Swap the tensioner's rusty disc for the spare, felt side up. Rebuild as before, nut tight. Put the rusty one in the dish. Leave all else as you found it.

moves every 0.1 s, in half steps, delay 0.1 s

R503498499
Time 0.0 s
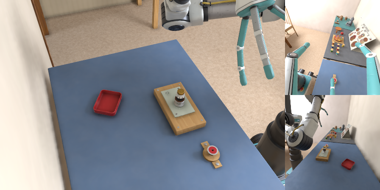C548 R576603361528559425404524483175t500404700i583548700m417548700e533630463

R498502503508508505500t500506500i495497500m505497500
R493508512520520510500t500512500i490494500m510494500
R486518519531538510500t500512500i490494500m510494500
R480526528536552506500t500511500i491495500m509495500
R472536537534562502500t500511500i490495500m510495500
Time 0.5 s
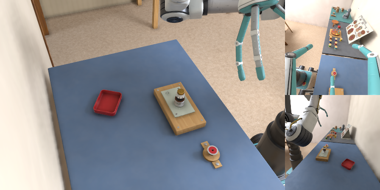C548 R573607364512571431402520504152t500418700i571541700m429541700e532619466

R463542545532568501500t500511500i490495500m510495500
R457552551527572503500t500511500i491495500m509495500e510430560
R451558556520574505500t500511500i491494500m509494500e517434567
R454558554514574508500t500511500i491494500m509494500e521430572
R460552548510572511500t500511500i490494500m509494500e522420552
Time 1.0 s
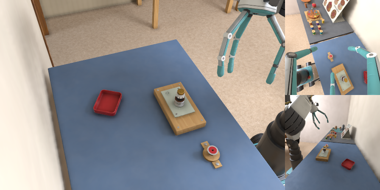C548 R562618375481582446416514552120t500435700i558533700m442533700e533606474

R467544538504572512500t500511500i490494500m510495500e521410534
R471540531498572511500t500511500i490494500m510495500e523408519
R472540530491570506500t500511500i490494500m510494500e519430519
R472538530485566502500t500512500i490494500m510494500e516454519
R472538530480562495500t500512500i490494500m510494500e517472529
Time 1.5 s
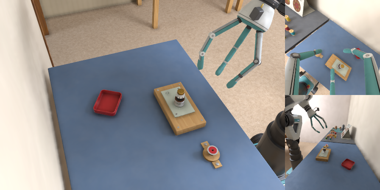C548 R552628385451580465453510588084t500453700i542524700m457525700e537587480

R470536529474560489500t500512500i489494500m510494500e514496537
R472534530471558482500t500512500i489494500m511494500e513518548
R475534529467556477500t500511500i489494500m511494500
R473530528465556476500t500506500i495497500m505497500
R477530526465554476500t500503500i495497500m505497500
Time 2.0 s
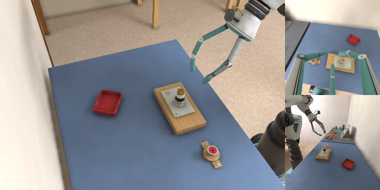C548 R545636392446580472497531595046t500472700i526515700m474515700e539586487

R478528524467556477500t500504499i495497499m505497499
R479528522467556477500t500509498i490494497m510494497
R480526521468558475500t500499500i500500499m501500500
R482524517470556472500t500497501i503502501m498501501
R483522515473558471500t500495501
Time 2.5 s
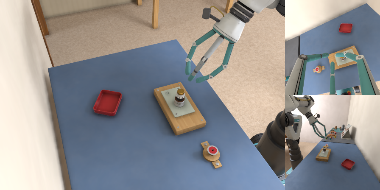C548 R539643398450583474546550573037t500475699i521512699m479512699e542597497

R484520514475558468500e513524525
R484518514479560466500
R485518512482562465500
R485518509486562463500
R486516508487564464500
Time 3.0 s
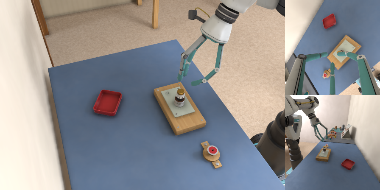C548 R536648402461590480581544539039t500474700i523513700m478513700e543601499

R487514506490564463500
R490512505493566465500
R490512501497566467500
R492512502498566468500
R494510499500568469500e491504485
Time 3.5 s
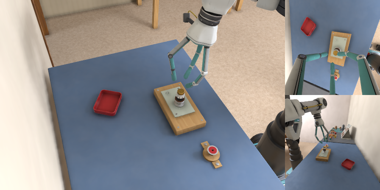C548 R534652404479597489598521492039t500474700i523513700m478513700e541604497

R496508500501568472500
R497506498504564474500e493488484
R498504496507558478500e496478488
R499502497506546483500
R499502497506534487500
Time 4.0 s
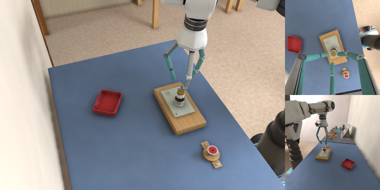C548 R534654404495600498585503447039t500474700i523513700m478513700e539603492

R501502498503522492500
R501500498502510497500
hold
hold
hold
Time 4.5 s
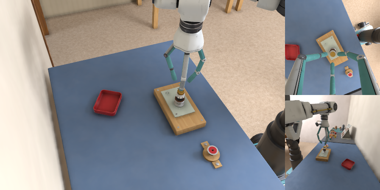C548 R534655404500600500578500437039t500474700i523513700m478513700e538602490

R503498499500500500500
hold
R504496498
R507496497
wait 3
R501500498500502500500
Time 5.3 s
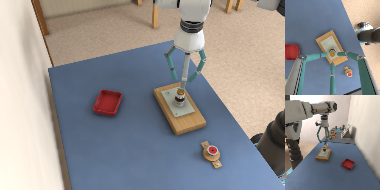C548 R535654404500600500578500437039t500474700i523513700m478513700e538602490

R500514496500516500500
R501528494500530500500
R501540494500542500500
R502540497500546500500
R501536498500546500500
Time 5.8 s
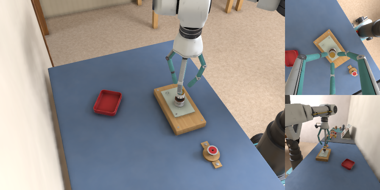C548 R534660403500600500565500424039t500474700i523513700m478513700e538603490

R503528499500546500500
R503518499500546500500
R504512498502544501500
R503506499502530501500
R504502498500516500500
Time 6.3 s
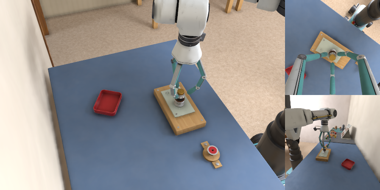C548 R534665404500600500534500406039t500474700i523513700m478513700e538606491

hold
hold
hold
R501498498t500503500i497498500m503498500
Rt500505500i495497500m505497500
Rt500505500
